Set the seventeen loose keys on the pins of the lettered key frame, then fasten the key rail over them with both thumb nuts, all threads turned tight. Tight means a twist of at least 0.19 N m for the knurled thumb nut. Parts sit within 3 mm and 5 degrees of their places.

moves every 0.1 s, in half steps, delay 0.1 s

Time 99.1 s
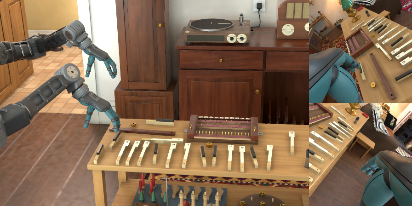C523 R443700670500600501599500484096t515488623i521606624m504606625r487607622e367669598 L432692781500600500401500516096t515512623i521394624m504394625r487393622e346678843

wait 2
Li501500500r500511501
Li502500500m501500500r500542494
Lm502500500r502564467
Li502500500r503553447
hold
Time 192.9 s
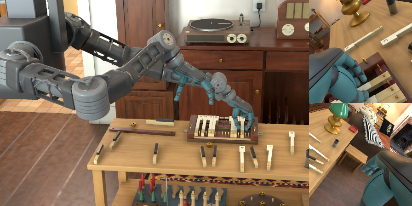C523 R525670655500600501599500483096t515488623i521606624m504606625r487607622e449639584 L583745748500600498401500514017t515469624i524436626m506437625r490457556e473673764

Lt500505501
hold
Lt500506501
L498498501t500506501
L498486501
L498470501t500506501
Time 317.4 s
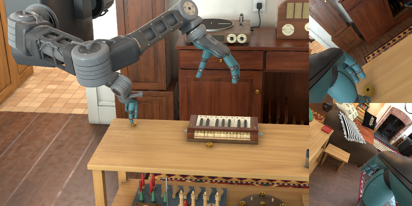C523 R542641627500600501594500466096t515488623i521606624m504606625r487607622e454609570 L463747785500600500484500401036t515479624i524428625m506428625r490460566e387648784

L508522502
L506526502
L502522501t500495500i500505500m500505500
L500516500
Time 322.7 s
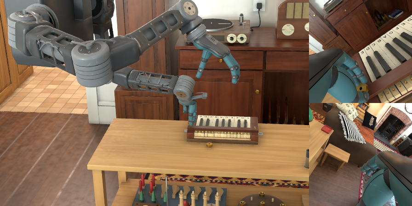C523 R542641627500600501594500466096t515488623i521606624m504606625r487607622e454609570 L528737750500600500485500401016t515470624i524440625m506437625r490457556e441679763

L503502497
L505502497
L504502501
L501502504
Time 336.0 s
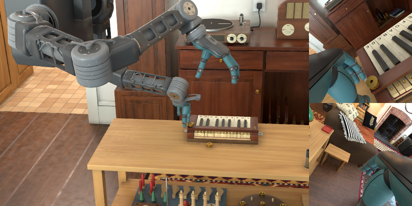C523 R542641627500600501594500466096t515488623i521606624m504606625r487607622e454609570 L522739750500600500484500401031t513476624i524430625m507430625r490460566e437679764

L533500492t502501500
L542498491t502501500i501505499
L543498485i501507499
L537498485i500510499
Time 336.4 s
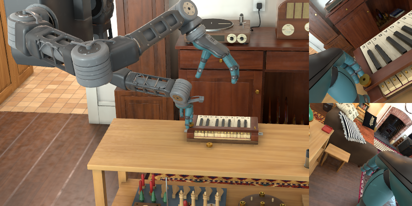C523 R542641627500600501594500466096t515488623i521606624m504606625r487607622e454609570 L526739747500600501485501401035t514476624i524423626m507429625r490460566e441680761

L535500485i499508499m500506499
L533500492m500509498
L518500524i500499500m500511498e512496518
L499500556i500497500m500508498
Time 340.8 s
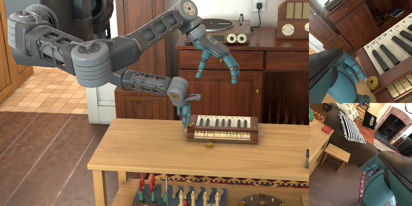C523 R542641627500600501594500466096t515488623i521606624m504606625r487607622e454609570 L522739750500600500484500401032t514477624i524430625m506430625r490460566e436679764

L533498492
L542498491i501505500
L543498487i501508499e535500493
L537498485i500511499e533500492
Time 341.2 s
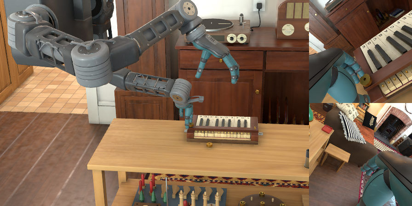C523 R542641627500600501594500466096t515488623i521606624m504606625r487607622e454609570 L526739747500600501485501401035t514476624i524422626m506429625r490460566e441680761

L537500485i499509499m501506499e532500490
L536500491m501509498
L521498522i500499500m501512498
L499500556i500497500m500508498
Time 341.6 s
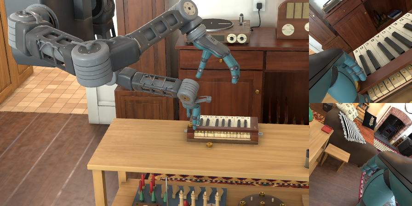C523 R542640627500600501594500466096t515488623i521606624m504606625r487607622e454609570 L533739745500600500484500401031t515476624i524433625m507426626r490460566e447680759

L479500556i500496500m500501500
L465500530m500497500
L456502509
L453504504m500500501
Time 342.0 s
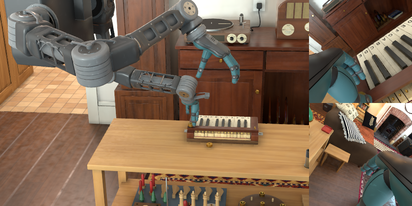C523 R542640626500600501594500466096t515488623i521606624m504606625r487607622e454609570 L531738754501600500484500401032t519479625i524430625m507432625r490460566e443679764

L474506489t493492499i500502500m500503500
L499510473t493489498i500504499m499505499r500499498e516504486
L508512471t495491498r500500497e522504487
Lt496506501i500500501m500498500r500500501
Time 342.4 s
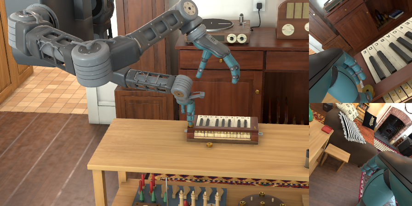C523 R542641627500600501594500466096t515488623i521606624m504606625r487607622e454609570 L527737752501600499485500401023t518470623i524431625m506433625r490460565e440679764

L499508498t498512503i500498501
Lt498514504
Lt499506502i500505500m500504501
L501502498t501499500m500509501
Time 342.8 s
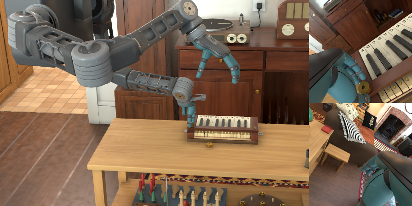C523 R542641627500600501594500466096t515488623i521606624m504606625r487607622e454609570 L527739750500600500484500401030t514476625i524431625m506432625r490460566e441679764

L500504500i500505500m500505500
Li500501500m500505500
Lt501486497i499506498m500504497r500500499
Lt503471491i498513496m499511495r500500497
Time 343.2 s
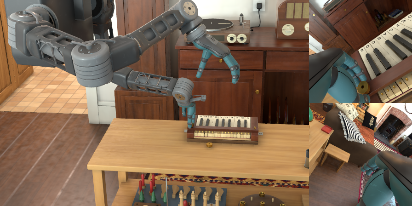C523 R542640627500600501594500466096t515488623i521606624m504606625r487607622e454609570 L527739750500600500484500401024t515476625i524435626m506437626r490460566e441679763

Lt505459482i497520492m499518490
Lt505462482i497521492m499518491r500500497
L500500500t504471488i498518494m499514493r500500497
Lt503473489i498517494m499513494
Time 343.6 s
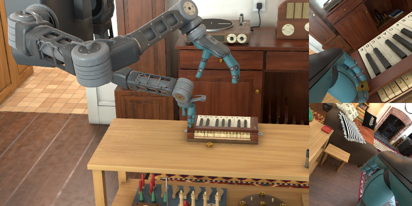C523 R542641627500600501594500466096t515488623i521606624m504606625r487607622e454609570 L527739750500600500484500401015t515468624i524436625m507439624r490460563e441679763

L500500500500502500500i497516494r500500497
L500500500500512500500t503475489m500512494r500500497
L498500499500524500500t503476490i496514495
L498500499500532500500i497514495m500511495r500499497
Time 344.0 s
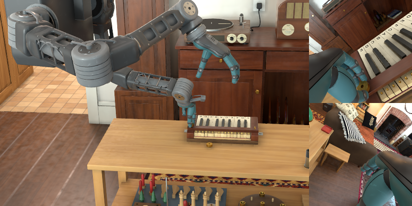C523 R542640627500600501594500466096t515488623i521606624m504606625r487607622e454609570 L527739750500600500481500402015t515468624i524437625m506439625r490460560e441679764

L498500499500532500500
L498500499500532500500i498516494m500511495
L500500500500532500500t500471487i497518493m500513493r500499499
L500500500500532500500t500467484i497521492m499515492r500498499
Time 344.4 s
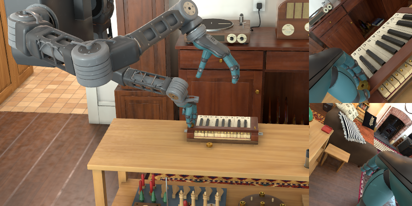C523 R542641627500600501594500466096t515488623i521606624m504606625r487607622e454609570 L527739750500600500460500408015t518468623i524436625m506439624r490459557e438677771

L500498500500532500500t501463481i496523491m499517491
L500498500500532500500
L500498500500530500500t500464481i495523490m501517491e497480543
L499498502500520500500t499465482
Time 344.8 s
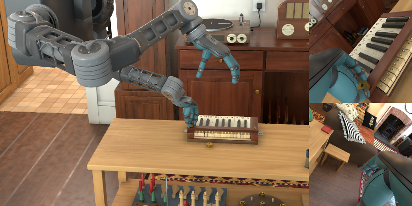C523 R542641626500600501594500466096t515488623i521606624m504606625r487607622e454609570 L527739750500600500440500420013t519467623i525436625m504440624r490457556e436674779

L500498500
Lt497466483i496522491m499515492
Lt496468484m499514493
L501498498498504499500t495469486i496521492m499513494
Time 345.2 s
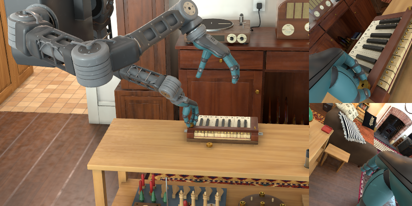C523 R542641627500600501594500466096t515488623i521606624m504606625r487607622e454609570 L527739751500600501434500425014t519467623i525436625m506440624r490457556e436672782

L501498498500514500500t496470486i496520492m500514493
L501498498500526500500t496471486
L501498498500534500500t496472487i495519492
L501498498500536500500
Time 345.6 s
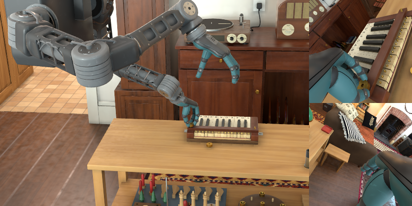C523 R542641627500600501594500466096t515488623i521606624m504606625r487607622e454609570 L527739751500600500425500434014t518467623i526436625m505440624r490457556e436671785

L501498498500536500500
L501498498498536499500t495470486i497521492
L499498498498536499500t495468485i497522491m501515492
L499498496500534500500
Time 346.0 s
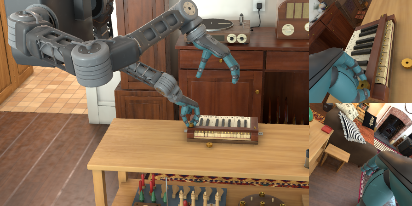C523 R542641627500600501594500466096t515488623i521606624m504606625r487607622e454609570 L527739751500600500411500454014t519467623i525436625m505440624r490457556e436666793

L499498496500524500500
L501500498500496500500
Lt493468484m500514493
hold
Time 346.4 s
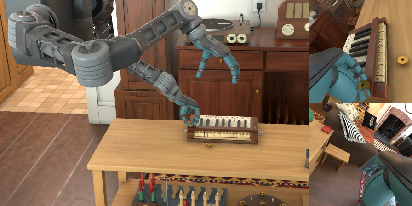C523 R542641627500600501594500466096t515488623i521606624m504606625r487607622e454609570 L527739751500600501408501461014t519467623i525436625m506440624r490457556e437663797

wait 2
L499498498t497476490i497517494m499511495
Lt497491497i499506498m500504498
Lt500501500i500499500m500499500
L501498498t500503500i499497500m501497500
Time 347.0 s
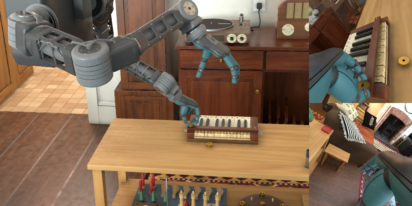C523 R542641627500600501594500466096t515488623i521606624m504606625r487607622e454609570 L527739751500600501408501460015t519467623i526436625m505439625r490457556e436663796

L501498498t499505500i500495500m501495500
Lt497509501i499493500m501491500r500502504
Lt497508501i499494500m501491500r500501505
Lt497505501i499499500r500501506
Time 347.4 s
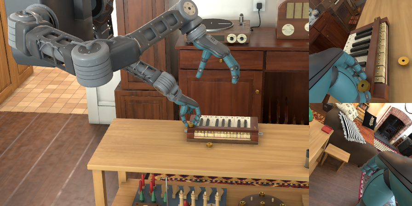C523 R542641627500600501594500466096t515488623i521606624m504606625r487607622e454609570 L527739751501600501408501461026t518472624i525430625m506433625r490457556e436663796

Li499502500m500499500r500501506
Lr500501505
L500498500
L500482500
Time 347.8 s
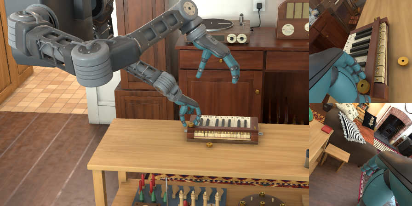C523 R542641627500600501594500466096t515488623i521606624m504606625r487607622e454609570 L527739751500600501408501461034t515478624i524429625m507428625r490459564e437663796

L499462502
L499438502
L499418502e505476528
L500406500e509472529
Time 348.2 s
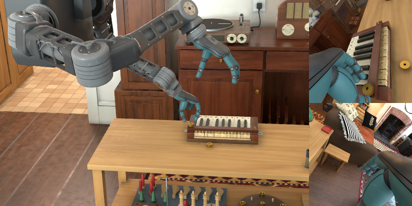C523 R542641627500600501594500466096t515488623i521606624m504606625r487607622e454609570 L527732751501600501408501461033t515478625i524429625m507429625r490459565e436661798

L502400501e509474527
L500404500e508478523
L498414499e509482519
L499436502e509486513
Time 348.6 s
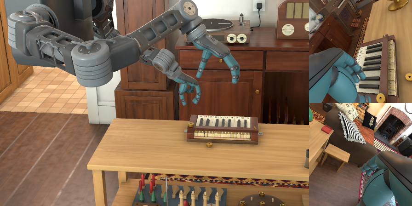C523 R542641627500600501594500466096t515488623i521606624m504606625r487607622e454609570 L527712751501600501408501461033t515478625i524429625m507429625r490459565e438656804

L500458500e509492506
L500478500e505496503
hold
hold
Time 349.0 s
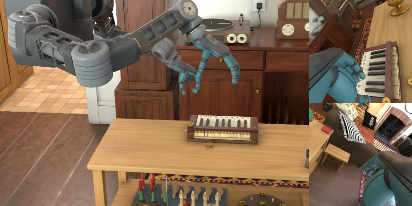C523 R542641626500600501594500466096t515488623i521606624m504606625r487607622e454609570 L527701751501600501408501461033t515478625i524429625m507429625r490459565e439654806

hold
hold
L500502500
R500508500e500508500 L500508500e500508500
R500522500e500522500 L500522500e500522500
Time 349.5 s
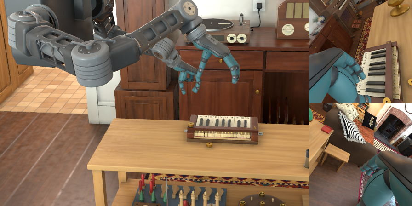C523 R542641627500600501594500466096t515488623i521606624m504606625r487607622e454609570 L527702751500600501408501461033t515478625i524429625m507429625r490459565e439654806

R500538500e500536500 L500536500e500536500
R500548500e500544500 L500548500e499544498
R500554500e498548499 L500554500e499546498
R500550500e498546499 L500550500e498544499
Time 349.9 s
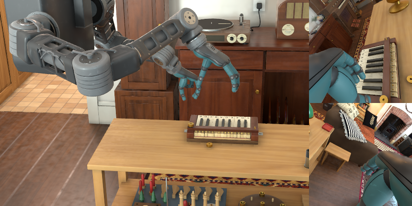C523 R542649627500600501594500466096t515488623i521606624m504606625r487607622e454615570 L527710751500600501408501461033t515478625i524429625m507429625r490459565e439660806

R500544500e500544500 L500544500e500542500
R500540500e500542500 L500540500e500542500
R500542500e500542500 L500542500e500544500
R500544500e500544500 L500544500e500544500
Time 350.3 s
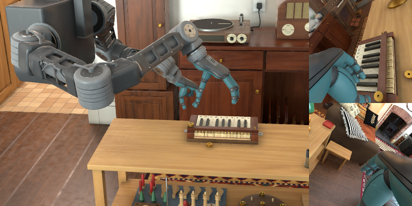C523 R542658627500600501594500466096t515488623i521606624m504606625r487607622e454625570 L527719751501600501408501461033t515478625i524429625m507429625r490459565e439669806

R500542500e500544500 L500542500e500542500
R500540500e500542500 L500540500e500542500
R500538500e500540500 L500538500e502542501
R500532500e500538500 L500532500e503542503
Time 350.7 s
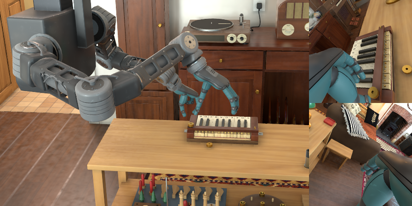C523 R542667627500600501594500466096t515488623i521606624m504606625r487607622e454634570 L527728751500600501408501461033t515478625i524429625m507429625r490459565e439678806

R500518500e500524500 L500518500e503526503
hold
hold
hold
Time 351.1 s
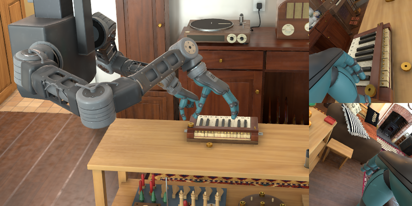C523 R542670627500600501594500466096t515488623i521606624m504606625r487607622e454639570 L527731751501600501408501461033t515478625i524429625m507429625r490459565e439684806

hold
L501500498t500501500i500498500m500499500
L506498493500504500500
L514498485500512500500
L524500471500520500500
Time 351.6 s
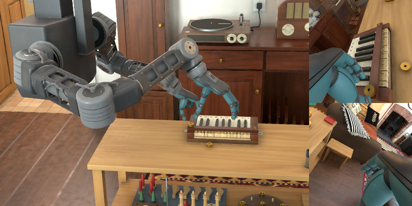C523 R542670627500600501594500466096t515488623i521606624m504606625r487607622e454639570 L528731750500600501408501462035t515478625i524428625m507428625r490459565e440684806

L531502463500528500500
L534502459498532499500
L533500461498534499500
L533500463500536500500
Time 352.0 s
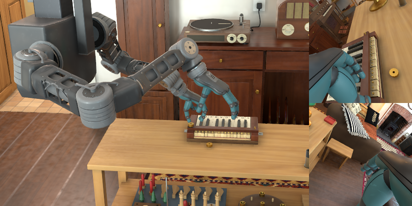C523 R542670626500600501594500466096t515488623i521606624m504606625r487607622e454639570 L533731743500600500402501479036t515478625i524427625m507428625r490459565e447684806

L531502461500536500500
L534516459498532499500
L534534459498526499500
L531552461498520499500
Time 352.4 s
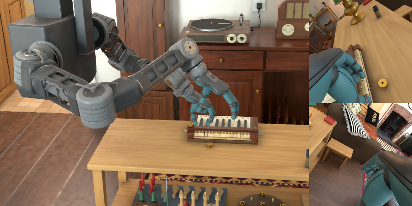C523 R542670627500600501594500466096t515488623i521606624m504606625r487607622e454639570 L540733735500600500400500504036t515478625i524427625m507428625r490459565e455683805

L526562466500514500500
L516554479500508500500
L506540491
L500522500
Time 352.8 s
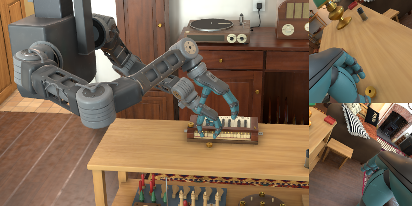C523 R542670626500600501594500466096t515488623i521606624m504606625r487607622e454639570 L546744728500600500401500515036t515478625i524427625m507428625r490459565e459688799

Lr500500501
hold
hold
L502512501
L502522499e505502497
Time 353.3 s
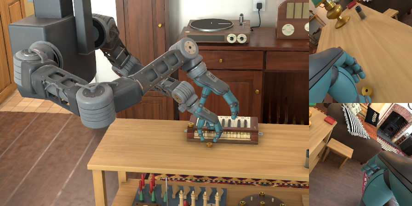C523 R542670627500600501594500466096t515488623i521606624m504606625r487607622e454639570 L546746728500600500401500515036t515478625i524427625m507428625r490459566e459689798

L502528499e503504495
L502524499t500495500i500505500m500504500
L500516500
L500508500t500495500i500505500m500504500
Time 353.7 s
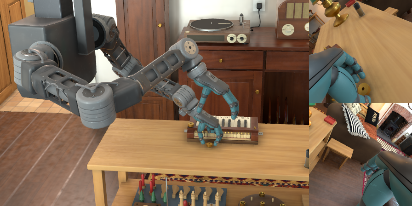C523 R542670627500600501594500466096t515488623i521606624m504606625r487607622e454639570 L546751728500600500401500515034t515478625i524428625m507428625r490459566e459690797

Lt500495500i500505500m500504500
Lt500496500i500505500m500504500
Lt500496500i500505500m500504500
Lt500495500i500505500m500504500
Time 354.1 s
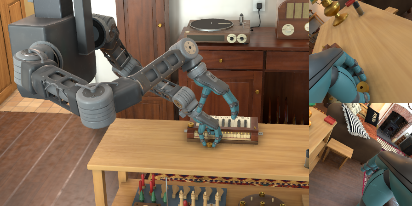C523 R542670627500600501594500466096t515488623i521606624m504606625r487607622e454639570 L546752728500600500401500515022t515471625i524435625m507434625r490459566e459690797

Lt499500500i500505500m500499500
Lt500496498i500502499m500501499r500500499
Lt501490497i499503498m499504498r500500497
Lt502485496i499504498m499506498
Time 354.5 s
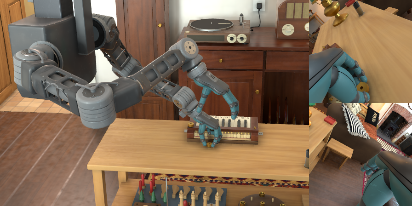C523 R542670627500600501594500466096t515488623i521606624m504606625r487607622e454639570 L546752728500600500401500515019t515471625i524439626m507435625r490459566e459690797

Lt501490498i499504499m500505499r500500497
Lr500500497
L500496500
L500482500t501491497r500500497
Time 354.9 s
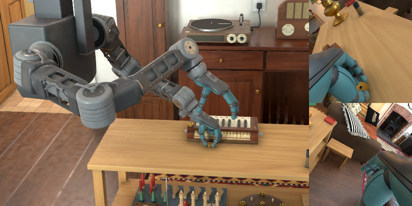C523 R542670627500600501594500466096t515488623i521606624m504606625r487607622e454639570 L546752728500600500401500515017t515469624i524438625m507435625r490459562e459690797

L500462500t501490497m499506498r500500497
R500500500 L502434501
L508414502499498502500i499505498r500499497
L531410508499486502500t501490497
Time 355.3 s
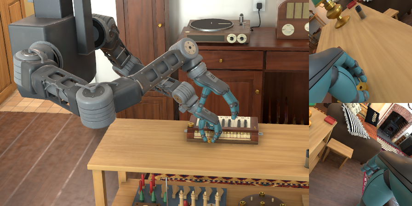C523 R542670627500600501594500466096t515488623i521606624m504606625r487607622e454639570 L546745728500600500401500515017t515469624i524438625m506435625r490459559e460688799

L558422516500468500500t501489497
L584448520500448500500r500499499
L596476522500434500500t501488496m500506497
L603492524500428500500t501487496i499506498m500507497r500499499e571530407
